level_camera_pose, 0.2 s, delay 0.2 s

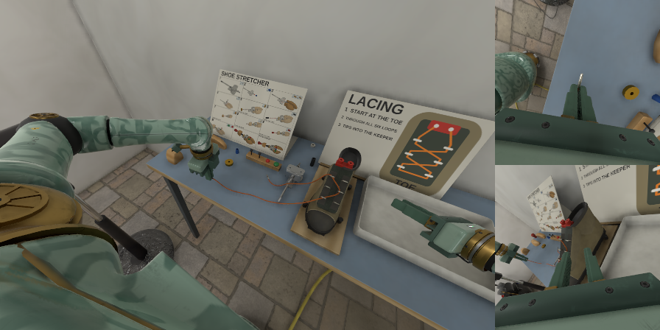R 369 380 234, -30 37 88, 91 37 16, 24. L -139 510 436, 1 100 7, 39 -7 92, 3. Base. Camera 572, 0 72 69, 100 0 0
R592595308470537588591537516024 L465627359501600507539493592003 B500500500

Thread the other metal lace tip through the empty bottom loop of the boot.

L479606350509598519580481557000
